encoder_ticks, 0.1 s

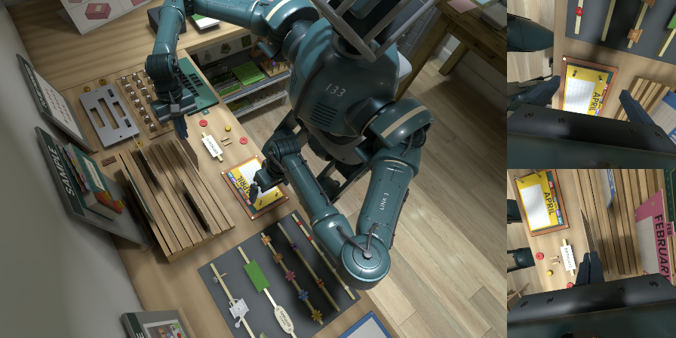R joints 87 56 -85 112 -80 76 -34, 422 -163 156, 0 34 -94, 100 -1 0, 1. L joints 90 35 -101 136 79 -83 12, 283 96 94, 5 0 -100, 100 -1 5, 110. Torso joints 372. Base. Camera 609 367 936, -33 -37 -87, -83 55 9
3035,2681,1078,3328,1142,2913,1661,1,3071,2444,902,3599,2951,1099,2184,110,372,0,0,2048

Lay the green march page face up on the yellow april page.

3098,2637,1125,3275,1236,3010,1684,0,3145,2430,950,3634,2946,1048,2229,110,371,0,0,2048
